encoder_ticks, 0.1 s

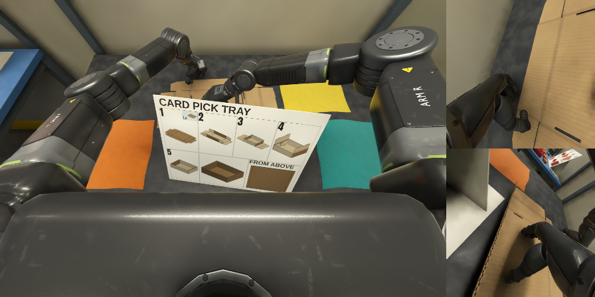R joints 86 20 -115 86 97 -28 -23, 463 25 17, 7 -3 -100, 14 99 -2, 96, tips 15 -12 123, 21 106 124, 4 104 125, -12 107 122, -28 104 102. L joints 69 15 -74 46 65 -57 -10, 639 127 8, -9 23 -97, -77 60 21, 28, tips 16 -17 107, 16 -77 107, 6 -44 74, -10 -40 66, -22 -39 59. Torso joints 327. Base. Head 0 66. Camera 61 0 574, 39 0 -92, 0 -100 0
3030,2274,742,3028,3156,1728,1785,96,15,-12,123,21,106,124,4,104,125,-12,107,122,-28,104,102,2830,2217,1211,2573,2783,1401,1933,28,16,-17,107,16,-77,107,6,-44,74,-10,-40,66,-22,-39,59,327,0,0,2048,2049,2799

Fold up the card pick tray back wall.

3010,2266,742,3008,3155,1730,1772,96,15,-12,123,21,106,124,4,106,125,-12,106,121,-28,104,102,2831,2214,1212,2565,2785,1402,1928,29,16,-16,107,16,-77,107,6,-44,74,-10,-40,66,-21,-39,60,327,0,0,2048,2049,2799
